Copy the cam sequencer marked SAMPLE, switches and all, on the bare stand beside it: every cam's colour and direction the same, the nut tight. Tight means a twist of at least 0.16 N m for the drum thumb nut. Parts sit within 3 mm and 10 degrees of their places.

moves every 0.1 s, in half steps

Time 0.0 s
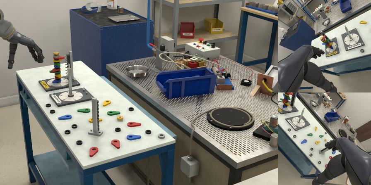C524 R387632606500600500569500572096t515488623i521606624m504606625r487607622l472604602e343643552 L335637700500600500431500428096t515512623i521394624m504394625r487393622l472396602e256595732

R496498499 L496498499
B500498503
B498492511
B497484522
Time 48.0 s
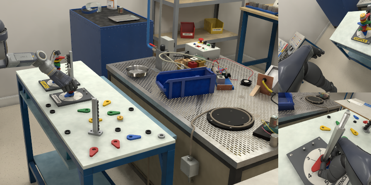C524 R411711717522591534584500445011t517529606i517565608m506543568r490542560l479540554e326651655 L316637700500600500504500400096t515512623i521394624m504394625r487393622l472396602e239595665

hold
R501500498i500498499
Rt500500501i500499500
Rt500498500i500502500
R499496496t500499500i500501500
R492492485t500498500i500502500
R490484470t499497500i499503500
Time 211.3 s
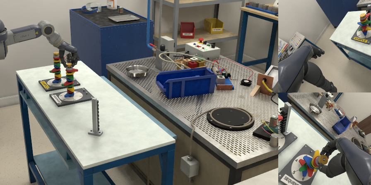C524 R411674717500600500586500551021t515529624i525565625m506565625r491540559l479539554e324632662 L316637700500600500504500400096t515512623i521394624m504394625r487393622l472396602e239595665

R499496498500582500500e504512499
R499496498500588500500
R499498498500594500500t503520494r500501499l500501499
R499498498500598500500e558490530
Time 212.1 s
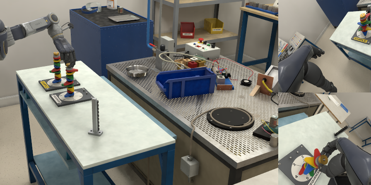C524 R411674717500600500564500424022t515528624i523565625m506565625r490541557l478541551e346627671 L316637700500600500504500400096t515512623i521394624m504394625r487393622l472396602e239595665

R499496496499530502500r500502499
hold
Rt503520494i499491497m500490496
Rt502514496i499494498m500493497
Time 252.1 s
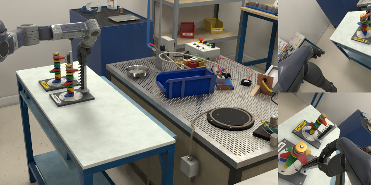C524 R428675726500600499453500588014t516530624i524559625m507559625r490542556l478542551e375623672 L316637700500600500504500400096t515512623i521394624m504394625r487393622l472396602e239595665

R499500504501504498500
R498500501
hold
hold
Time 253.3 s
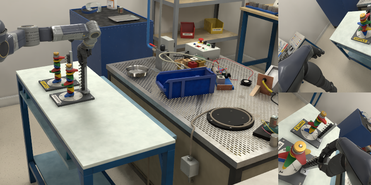C524 R428677727500600500454500589014t516530624i524559625m507559625r490542556l478542551e375624672 L316637700500600500504500400096t515512623i521394624m504394625r487393622l472396602e239595665

hold
R499498498
R499498498
hold
hold
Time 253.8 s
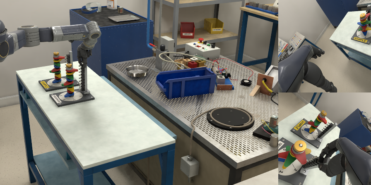C524 R428677727500600500454500589014t515530624i524559625m504559625r490543556l478542551e376624672 L316637700500600500504500400096t515512623i521394624m504394625r487393622l472396602e239595665

hold
R497500497
R497506497
R497508497
R497508497
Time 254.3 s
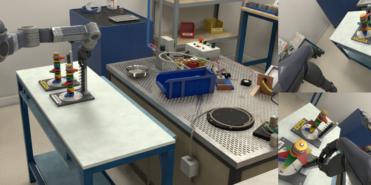C524 R428679727500600500454500589014t515530624i524559625m504559625r490543556l478542551e376625671 L316637700500600500504500400096t515512623i521394624m504394625r487393622l472396602e239595665

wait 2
R499500498
hold
Rt502520493i498491497m501490495
R499502498t500507498i499497499m500497498
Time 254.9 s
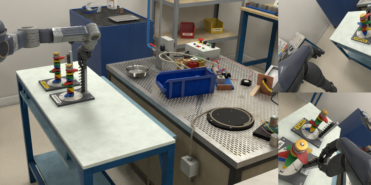C524 R428680727500600500454500589014t515530624i524559625m505559625r490543556l478542551e376625671 L316637700500600500504500400096t515512623i521394624m504394625r487393622l472396602e239595665

Rt500499500i500501500m500501500
Rt500498500i500502500m499502500
R498498499t500497500i500504500m499503500
R498484499t500497500i500504500m499504500e500488500
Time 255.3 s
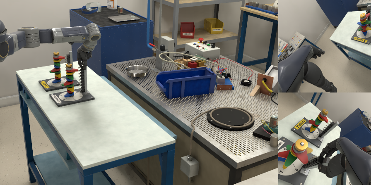C524 R428680727500600500454500589020t515526624i524562625m504561625r490543556l478542551e376626671 L316637700500600500504500400096t515512623i521394624m504394625r487393622l472396602e239596665

R499464498t500489500i500513500m500514500r500498503l500498504e501476502
R497442497t500486500i500517500m501518500r500497504l500499503
R493426494t500489500m502515500r500498506l501498506
R484414489
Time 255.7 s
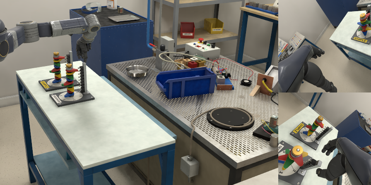C524 R427667727500600500454500589050t515514624i524579625m505579625r490540561l478540555e375620672 L316637700500600500504500400096t515512623i521394624m504394625r487393622l472396602e239595665

R471410484l500500503
R451420474r500500502l500500502e450462507 Le502502501
R435436464r500500502l500500502e432472506
R426456459r500500502l501499502e424484504
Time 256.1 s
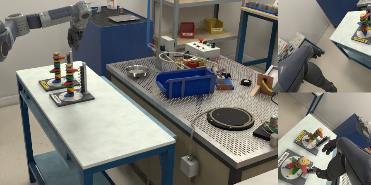C524 R416651721500600501454500589052t515513624i524580625m506580625r490540564l478540558e364612674 L316637700500600500504500400096t515512623i521394624m504394625r487393622l472396602e239596665

R430470460r500500502e432490500
R446482469
R463494477
R480494488r500500501
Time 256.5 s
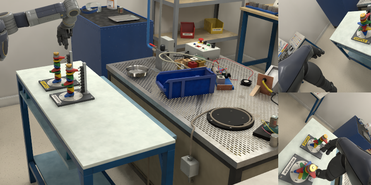C524 R406648715500600501454500589052t515513624i524580625m506580625r490540566l479539559e351611673 L316637700500600500504500400096t515512623i521394624m504394625r487393622l472396602e239595665

hold
hold
hold
hold
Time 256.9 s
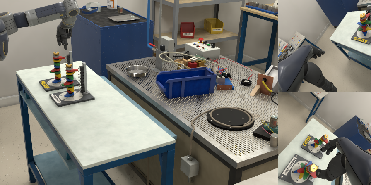C524 R406648715500600500454500589052t515513624i524580625m506580625r490540566l479539559e350611673 L316637700500600500504500400096t515512623i521394624m504394625r487393622l472396602e239595665

hold
hold
hold
hold
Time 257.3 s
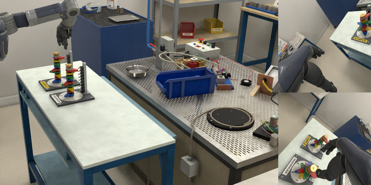C524 R406648715500600500454500589052t515513624i524580625m506580625r490540566l479539559e350611673 L316637700500600500504500400096t515512623i521394624m504394625r487393622l472396602e239595665

hold
hold
hold
hold
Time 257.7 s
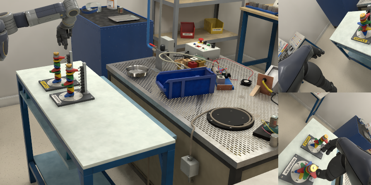C524 R406648715500600500454500589052t515513624i524580625m506580625r490540566l479539559e350611673 L316637700500600500504500400096t515512623i521394624m504394625r487393622l472396602e239595665

done
